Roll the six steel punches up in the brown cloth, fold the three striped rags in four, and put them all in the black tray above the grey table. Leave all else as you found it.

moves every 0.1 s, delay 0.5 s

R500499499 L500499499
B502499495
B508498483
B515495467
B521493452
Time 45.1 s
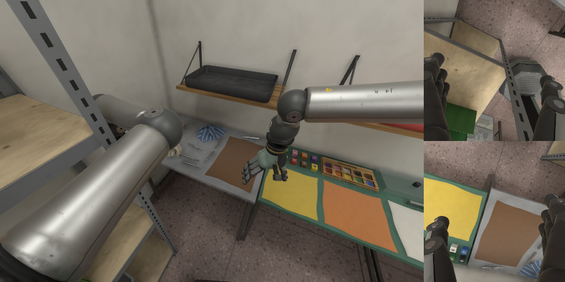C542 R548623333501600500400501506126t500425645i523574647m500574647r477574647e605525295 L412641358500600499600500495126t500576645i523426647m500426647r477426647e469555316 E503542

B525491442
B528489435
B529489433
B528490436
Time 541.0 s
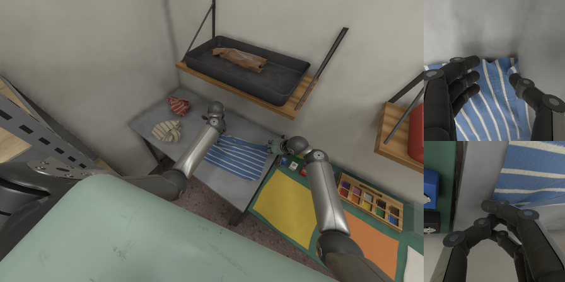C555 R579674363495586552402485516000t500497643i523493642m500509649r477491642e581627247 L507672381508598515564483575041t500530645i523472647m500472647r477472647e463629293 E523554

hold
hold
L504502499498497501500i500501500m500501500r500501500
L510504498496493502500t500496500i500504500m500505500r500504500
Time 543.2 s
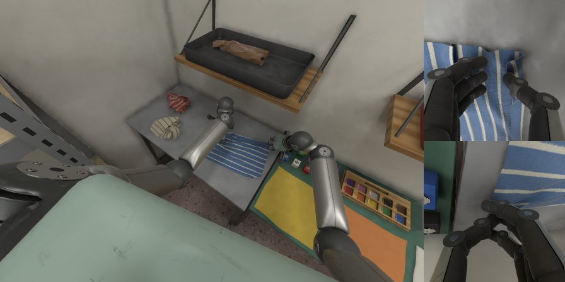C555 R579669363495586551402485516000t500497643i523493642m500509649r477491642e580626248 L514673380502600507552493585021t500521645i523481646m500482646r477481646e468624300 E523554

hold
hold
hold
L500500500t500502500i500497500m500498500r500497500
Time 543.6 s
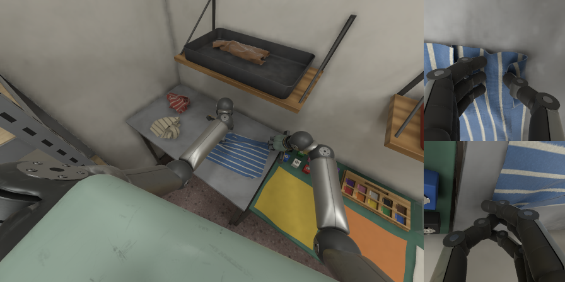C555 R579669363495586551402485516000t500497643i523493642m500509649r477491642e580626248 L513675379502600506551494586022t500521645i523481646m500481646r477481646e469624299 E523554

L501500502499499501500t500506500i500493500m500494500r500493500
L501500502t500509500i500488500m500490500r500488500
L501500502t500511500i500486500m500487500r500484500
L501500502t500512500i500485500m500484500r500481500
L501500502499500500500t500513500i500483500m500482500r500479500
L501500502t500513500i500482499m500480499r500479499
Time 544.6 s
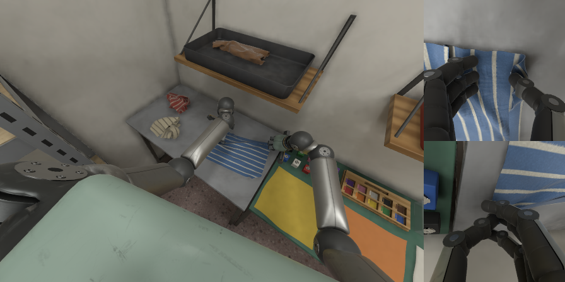C555 R579669363495586552402485516000t500497643i523493642m500509649r477491642e580626248 L514675381501600505551495586049t500533645i523466646m500466646r477464646e471622302 E523554

L501499502t500513500i500495501m500498502r500500502
L501499502499500500500t500510500i500502502m500502502r500504502
L501499502i500506503r500503502
L501499502m500502501
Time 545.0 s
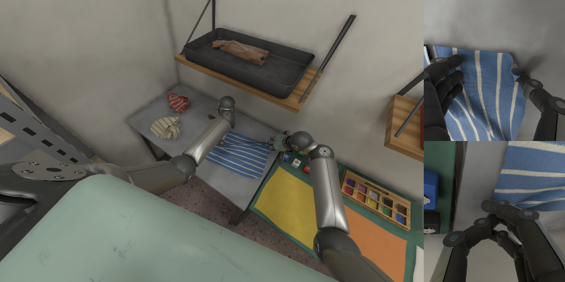C555 R579669363495586551402485516000t500497643i523493642m500509649r477491642e580626248 L515675382500600504551497586086t500547645i523444645m500443645r477441645e472620303 E523554

L501499502
L501499502r500502501
L501499502i500501500
L501499502500500500500
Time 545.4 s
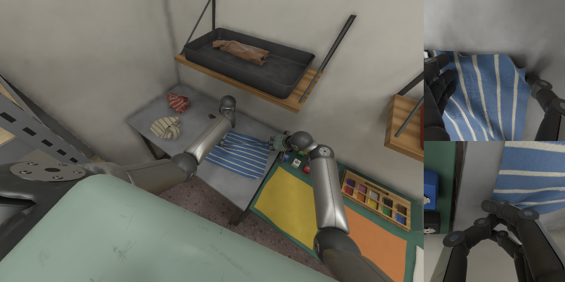C555 R579669363495586552402485516000t500497643i523493642m500509649r477491642e580626248 L515676384500600503551498586104t500559645i523436645m500438646r477438646e474619305 E523554

L501500502i500501500r500502500
L501500502
L501499502
L501495502
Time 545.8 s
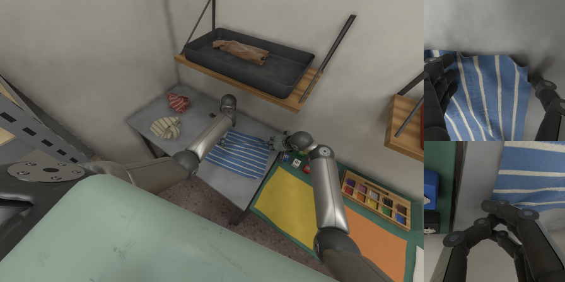C555 R579669363495586552402485516000t500497643i523493642m500509649r477491642e580626248 L516675385499600502551498586105t500562645i523439647m500439647r477439647e475618306 E523554

L501491501
L501488502
L501488502r500499500
L501489502
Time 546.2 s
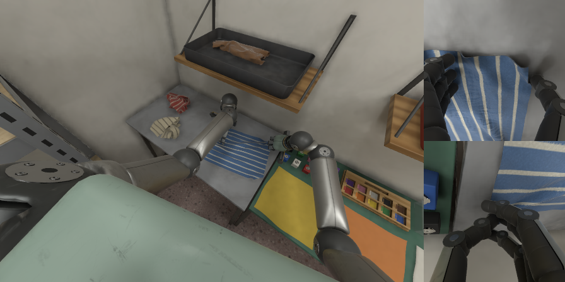C555 R579669363495586552402485516000t500497643i523493642m500509649r477491642e580626248 L517676386499600502551499586105t500562645i523439647m500439647r477440647e476616307 E523554

L500490501
L500493501
hold
hold
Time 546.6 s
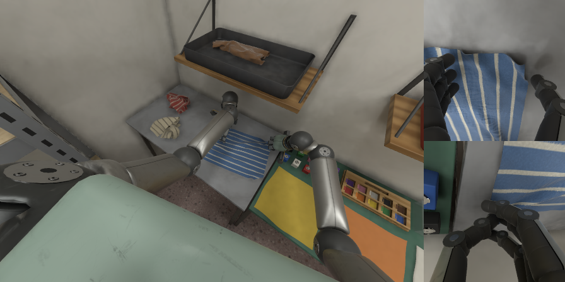C555 R579669363495586552402485516000t500497643i523493642m500509649r477491642e580626248 L518672387499600502551498586105t500562645i523440647m500439647r477440647e476615308 E523554

hold
L499497500t500497500i500503500m500503500r500503500
L500495501499499501500t500494500i500506500m500506500r500507500
L500496502t500490500i500509500m500510500r500510500
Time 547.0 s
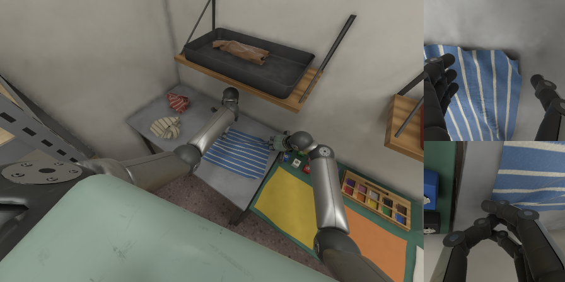C555 R579669363495586551402485516000t500497643i523493642m500509649r477491642e580626248 L518669388499600502551498586105t500562645i523440647m500439647r477440647e476614309 E523554

L500499502500499500500t500490500i500511500m500511500r500511500
L499500502500499500500i500512500m500512500r500512500
L500498503500499500500t500494500i500512500m500511500r500512500
L500499502500499500500t500495500i500512500m500512500r500512500
L500499502500499500500t500493500i500511500m500512500r500512500
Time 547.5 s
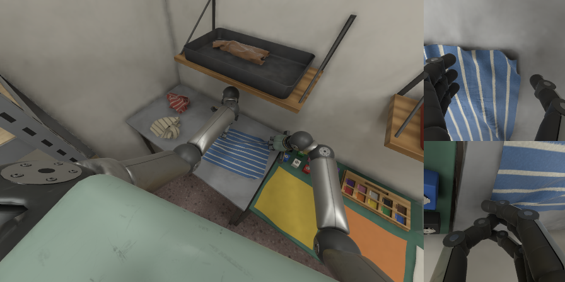C555 R579669363495586551402485516000t500497643i523493642m500509649r477491642e580626248 L518668389499600502550499587098t500559645i523443647m500443647r477444647e477612310 E523554

L500499502500499500500t500492500i500512500m500512500r500512500
L500499502500499500500t500491500i500512500m500512500r500512500e508489506
L500499502499498501500t500491500i500511500m500510500r500506500
L500499502t500490500i500505500m500505500r500505500
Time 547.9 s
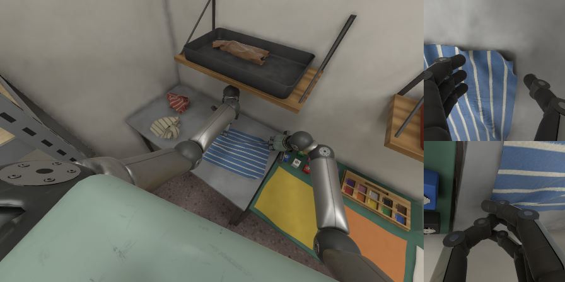C555 R579669363495586551402485516000t500497643i523493642m500509649r477491642e580626248 L519668390498600501549500587076t500550645i523457647m500456647r477457647e478611311 E523554

L499499502500499500500t500489500i500504500m500504500r500504500
L499499502500499500500t500488500
L499499502500499500500t500497499i500503500m500503500
L500499502500499500500t500491498i500505499m500506499r500506499
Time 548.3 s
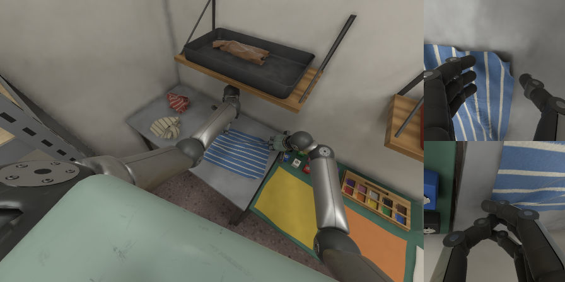C555 R579669363495586552402485516000t500497643i523493642m500509649r477491642e580626248 L519668392498600501547500588055t500543645i523470647m500470647r477471647e480608313 E523554

L500499502500499500500t500497500i500500499m500500499r500501500
L500499502500499501500t500496500i500501500m500501500r500501500
L499499502500499501500i500498500m500497500r500498500
L499499501500499500500r500498500
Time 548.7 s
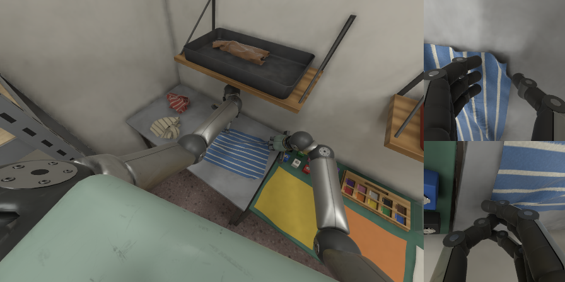C555 R579669363495586551402485516000t500497643i523493642m500509649r477491642e580626248 L519668393497600500546501589039t500531646i523475647m500475647r477475647e481606315 E523554

L499501500
L500503499
L500505499
L499507499
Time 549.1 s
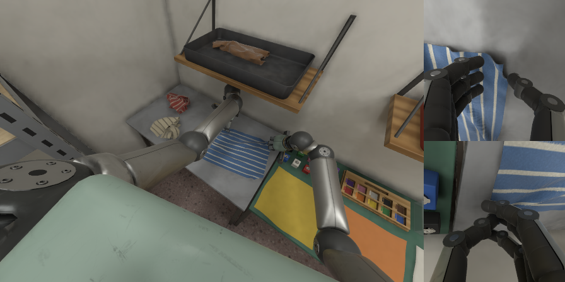C555 R579669363495586551402485516000t500497643i523493642m500509649r477491642e580626248 L519669394496600499544502590032t500527645i523477646m500477646r477477646e482603316 E523554

L499507498
L499506498
L499506498
L499504499
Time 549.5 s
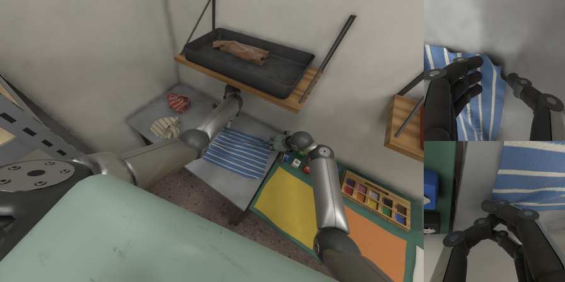C555 R579669363495586551402485516000t500497643i523493642m500509649r477491642e580626248 L519670395497600499544502590033t500526645i523476646m500475646r477476646e483602316 E523554

L499503499
L499502499
hold
hold
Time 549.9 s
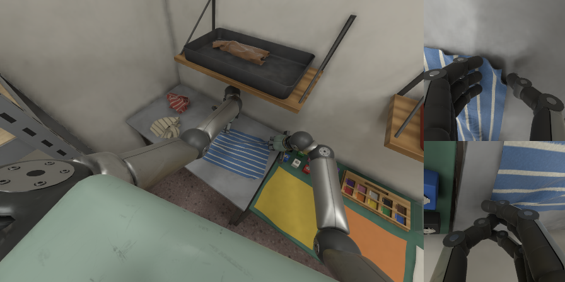C555 R579669363495586551402485516000t500497643i523493642m500509649r477491642e580626248 L519673395497600499544502590033t500526645i523476646m500475646r477476646e483602316 E523554

hold
hold
L498499498
hold
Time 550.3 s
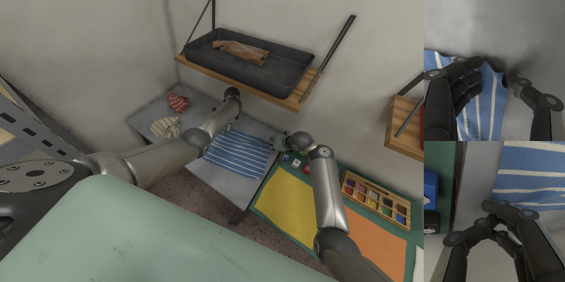C555 R579669363495586551402485516000t500497643i523493642m500509649r477491642e580626248 L519675395497600499544502590033t500526645i523476646m500475646r477476646e484602317 E523554

hold
hold
L499500498
L500502497
L501501497
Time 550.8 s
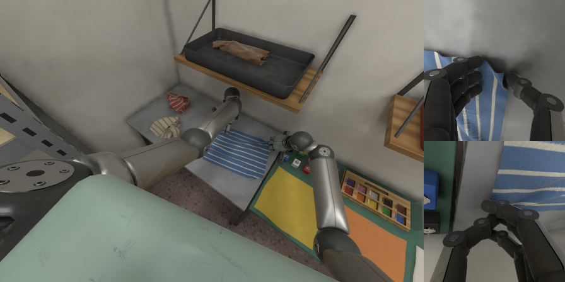C555 R579669363495586551402485516000t500497643i523493642m500509649r477491642e580626248 L519675395497600499544502590033t500526645i523476646m500475646r477476646e484602316 E523554

hold
hold
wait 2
L499500498499500500500t500497500i500503500m500503500r500503500
L499500498498500501500t500495500i500504500m500504500r500504500
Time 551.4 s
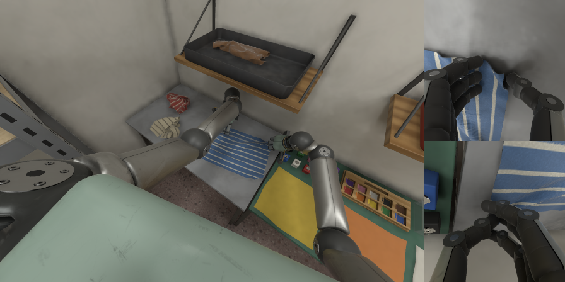C555 R579669363495586552402485516000t500497643i523493642m500509649r477491642e580627248 L520676395497600500544502590033t500526645i523476646m500475646r477476646e484602316 E523554

Lr500504500
L499501497498500501500t500495500i500504500m500504500r500504500
Lt500496500i500504500m500504500r500504500
L498501497498500501500t500496500i500504500m500504500r500504500
Lt500496500i500504500m500504500r500504500
L498501497498500501500t500496500i500504500m500504500r500504500
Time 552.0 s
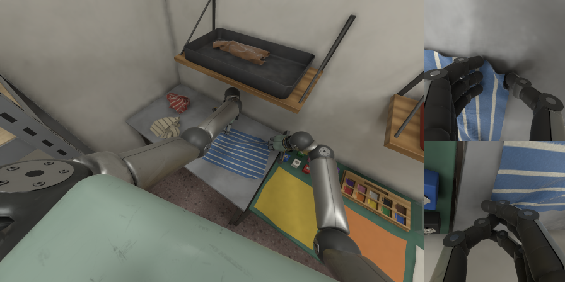C555 R579669363495586552402485516000t500497643i523493642m500509649r477491642e580626248 L520676395496600498544503590028t500524645i523479646m500478646r477478646e485600317 E523554

L498501497498500501500t500496500i500504500m500504500r500504500
L498501497498500501500t500496500i500504500m500504500r500504500
L498501497498500501500t500496500i500504500m500504500r500504500
L498500497498500501500i500504500m500504500r500505500
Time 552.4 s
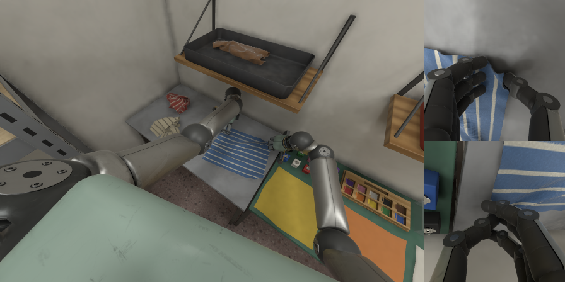C555 R579669363495586552402485516000t500497643i523493642m500509649r477491642e580627248 L520676395495600497543505590020t500520645i523483646m500482646r477482646e485598319 E523554

Lt500497500i500504500m500504500
Lt500497500i500504500m500504500r500505500
Lt500497501i500504500m500504500r500505500
Lt500497501i500504500m500504500r500505500
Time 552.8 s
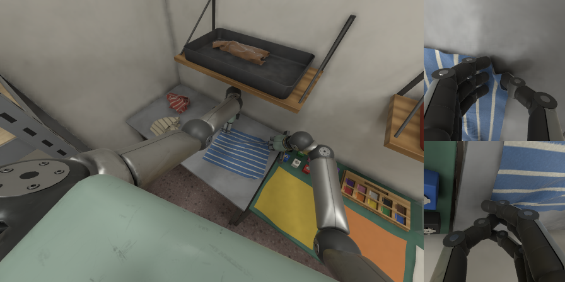C555 R579669363495586552402485516000t500497643i523493642m500509649r477491642e580627248 L520676395494600495543507590012t500516644i523487646m500486646r477487646e486594321 E523554

Lt500497501i500505500m500504500r500505500
Lt500496500i500505500m500505500r500505500
Lt500495500i500505500m500505500r500505500
L498501496t500494500i500504500m500506500
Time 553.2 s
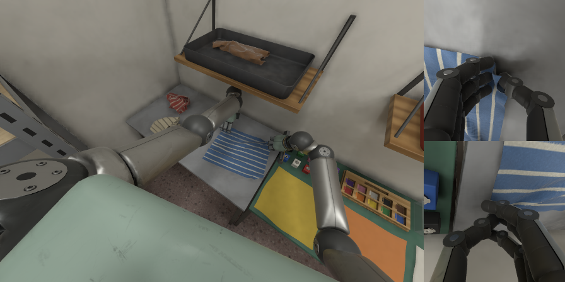C555 R579669363495586552402485516000t500497643i523493642m500509649r477491642e580626248 L520676395494600493543509590004t500513644i523491646m500491646r477492647e486592322 E523554

Lt500496498i500502499m500504498r500502499
Lt500487494i500506497m500510495r500506497
Lt500480489i500510495m500514493r500509495
Lt500478488i500511495m500516493r500510495
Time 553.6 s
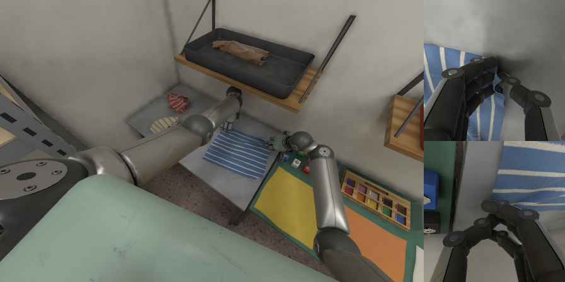C555 R579669363495586552402485516000t500497643i523493642m500509649r477491642e580627248 L520675395494600493543509590001t500511645i523496647m500493648r477497647e486592322 E523554

Lr500507497
Lt500479489
hold
Li500502499
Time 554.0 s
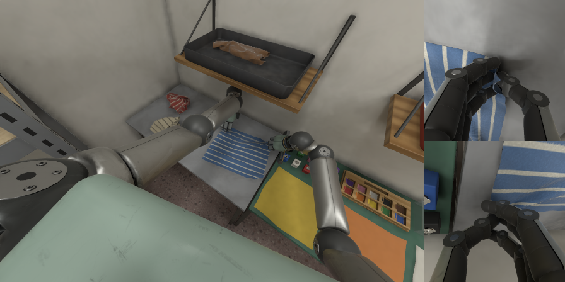C555 R579669363495586552402485516000t500497643i523493642m500509649r477491642e580627248 L520675395494600494543509590000t500510645i523499646m500492648r477502645e486592322 E523554

hold
hold
R497497496501499498500 L494496496504502498500e500518488
R494494492502499497500 L492492493508503496500e497536476
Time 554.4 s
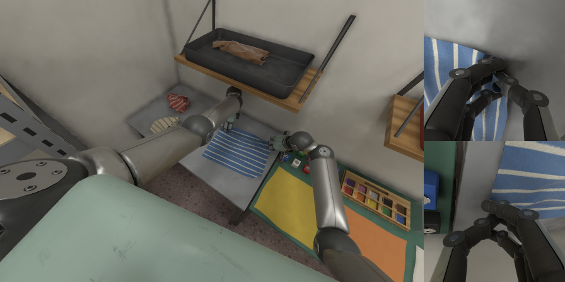C555 R579669363495586552402485516000t500497643i523493642m500509649r477491642e580627248 L520676395494600493543509590000t500508645i523508642m500491648r477509642e486592322 E523554

R492493490503499497500 L491489489511504494500e490543472
R491491489504499496500 L490485488512505494500t500484491e482542472
R489490487504498496500 L489484487513505494500
R487487485504497495500 L488482487513505493500
R485483483503497495500 L486479485511506492500
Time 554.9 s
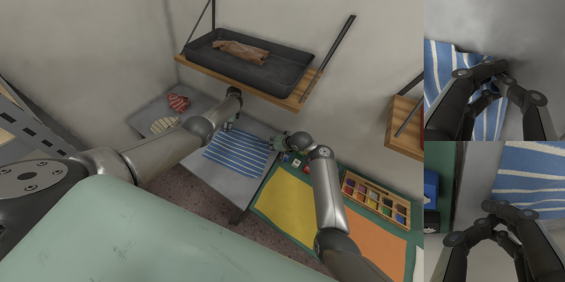C555 R578668362496585552402487515000t500497643i523493642m500509649r477491642e580628245 L519675394495600497545505589000t500505644i523509642m500489649r477509642e485600316 E523554

R483480480502497494500 L484476482511506491500
R481479479502497494500 L482475481510505490500
R480478478502497494500 L481475479510504490500
R480480477501497495500 L480477479509504492500
